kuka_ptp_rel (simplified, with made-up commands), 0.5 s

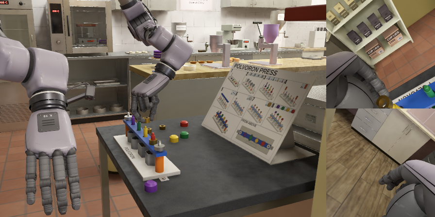R joints 40 -20 31 147 38 -152, 620 59 124, 0 0 -100, 100 0 0, 96, tips 15 -12 123, 26 105 124, 5 106 125, -16 106 122, -40 102 103. L joints -18 33 109 67 -79 -79, 287 315 134, 1 1 -100, -9 100 1, 15, tips 14 -29 124, 21 -58 126, 5 -58 125, -12 -42 56, -28 -40 51. Torso joints 725. Base. Camera 1144 37 397, -90 35 -25, 37 93 0

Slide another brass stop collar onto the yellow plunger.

R: PTP_REL {A1 -0.09, A2 0.01, A3 0.15, A4 0.04, A5 0.05, A6 -0.09}
L: PTP_REL {A1 0.04, A2 -0.17, A3 -0.29, A4 0.34, A5 -0.06, A6 -0.33}
L: GRIP(0.0)
L: SET_thumb({thumb_x 0.0, thumb_y 6.6, thumb_z 2.9})
L: SET_index({index_x 0.0, index_y -3.0, index_z 1.0})
L: SET_middle({middle_x 0.0, middle_y -2.5, middle_z 2.6})
L: SET_ring({ring_x -0.2, ring_y -1.7, ring_z -0.4})
L: SET_little({little_x -0.4, little_y -1.5, little_z -1.2})
